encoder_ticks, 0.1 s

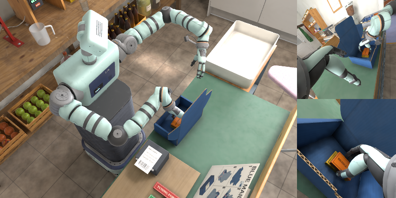R joints 87 13 -67 87 73 -111 119, 521 112 30, 2 0 -100, 100 5 2, 44, tips 13 8 105, 18 64 105, 3 64 106. L joints 35 95 -10 102 150 -74 4, 474 328 194, -11 -35 -93, -77 62 -14, 81, tips 13 10 103, 18 -89 104, 4 -89 105. Torso joints 189. Base. Camera 842 -472 1175, -38 43 -82, 80 60 -6
3037,2200,1286,3034,2875,780,3401,44,13,8,105,18,64,105,3,64,106,2447,3124,1934,3204,3757,1203,2093,81,13,10,103,18,-89,104,4,-89,105,189,0,0,2048

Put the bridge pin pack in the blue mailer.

3037,2200,1286,3034,2876,780,3401,51,13,3,105,18,71,105,3,71,106,2447,3124,1934,3204,3758,1203,2093,81,13,10,104,18,-89,104,4,-90,105,189,0,0,2048
